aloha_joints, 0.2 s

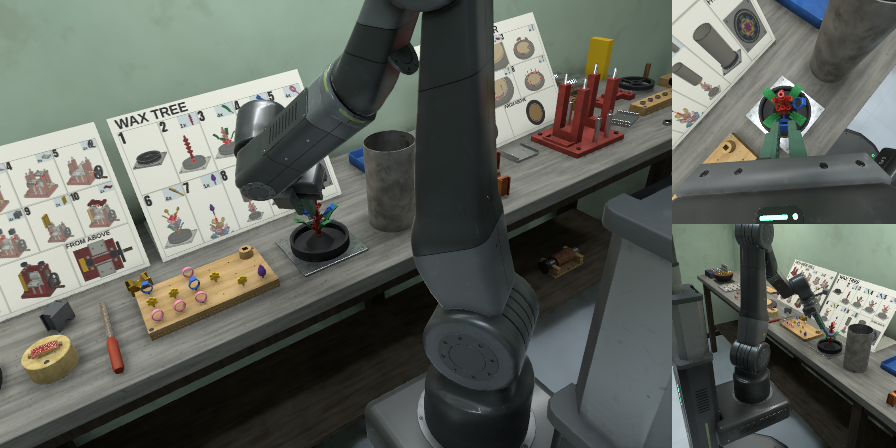R joints -32 15 114 -39 50 101, 453 60 119, 36 -34 -87, -69 -72 0, 11. Torso joints 336. Base. Camera -280 338 584, 76 -35 -54, -47 -88 -10
[-0.560, 0.256, 1.987, -0.677, 0.880, 1.759, 0.10, 0.336, 0.000, 0.000, 0.000]

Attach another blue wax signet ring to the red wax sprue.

[-0.566, 0.260, 2.004, -0.718, 0.874, 1.798, 0.00, 0.336, 0.000, 0.000, 0.000]
